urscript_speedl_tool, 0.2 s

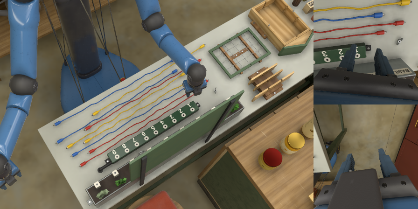R -494 1466 256, -8 100 -5, -68 -9 -73, 60. L 251 1512 672, 8 99 7, 95 -10 31, 44. Base. Camera 1620, 5 93 37, 100 -6 0

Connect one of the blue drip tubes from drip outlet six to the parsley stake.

speedl(in_tool([0.024, -0.103, 0.025, -0.22, -0.08, -0.52]), a=5) # right
rq_move(185) # right
speedl(in_tool([0.024, -0.003, 0.021, -0.19, 0.05, 0.50]), a=5) # left
rq_move(183) # left
set_base([0.000, 0.000, 0.00])
